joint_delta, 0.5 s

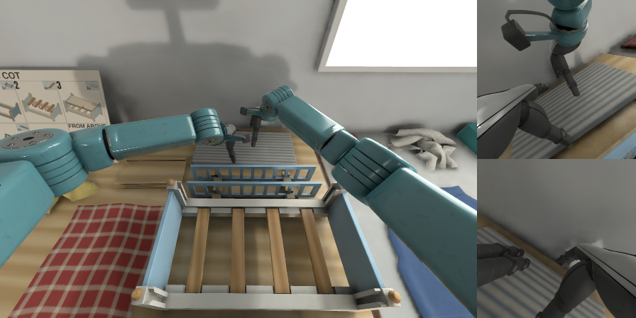R joints 77 2 -58 38 40 -55 40, 720 -57 829, -3 21 -98, 100 -5 -4, 96, tips 18 -31 114, 21 103 125, 4 104 125. L joints 85 19 -90 84 43 -59 79, 609 13 838, -1 -22 -98, -100 4 0, 96, tips 13 -16 127, 26 -140 101, 4 -153 102. Torso joints 247. Base. Head 0 49. Camera 171 0 1298, 66 0 -75, 0 -100 0

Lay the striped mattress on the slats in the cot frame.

R495492500480498517494500t499500500i500500500m500500500 L481492494485482509503500t500500500i500500500m500500500 B500500500
